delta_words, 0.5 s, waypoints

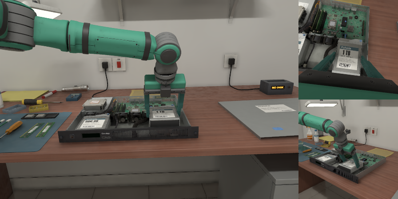R 44 295 770, -1 89 46, 100 0 2, 101. Camera 1126, -1 30 95, 100 3 0

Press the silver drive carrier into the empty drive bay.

R down 16 near 1 tipaway 0 close 10
